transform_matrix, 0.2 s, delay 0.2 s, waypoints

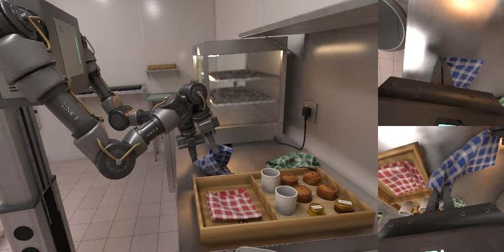R 570 -145 132, 31 -4 -95, 12 99 0, 12. L 529 35 15, 15 0 -99, 99 -1 15, 2. Base. Camera 363 -861 456, 16 94 -30, 98 -19 -7
right matrix: -0.944 0.123 0.308 0.570 0.116 0.992 -0.039 -0.145 -0.310 -0.001 -0.951 0.132; gripper: 0.012
left matrix: 0.013 0.989 0.145 0.529 1.000 -0.014 0.002 0.035 0.004 0.145 -0.989 0.015; gripper: 0.002
base: 0.000 0.000 0.000

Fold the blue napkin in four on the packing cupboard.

right matrix: -0.948 0.124 0.294 0.567 0.120 0.992 -0.034 -0.134 -0.296 0.003 -0.955 0.119; gripper: 0.007
left matrix: 0.013 0.990 0.143 0.528 1.000 -0.013 0.001 0.050 0.003 0.143 -0.990 0.016; gripper: 0.001
